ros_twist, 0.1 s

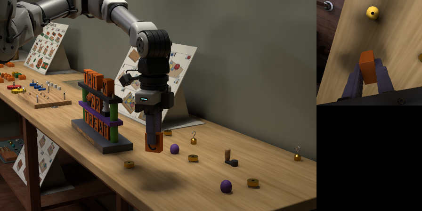R 568 -175 98, 1 -1 -100, 81 59 0, 21. Base. Camera 16 -1101 434, 51 83 -23, 86 -52 0

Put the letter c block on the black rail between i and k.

twist: {linear: {x: 0.004, y: 0.137, z: 0.165}, angular: {x: 0.02, y: 0.02, z: -0.35}}
gripper: {position: 0.000}
cmd_vel: {linear: {x: 0.000, y: 0.000}, angular: {z: 0.00}}
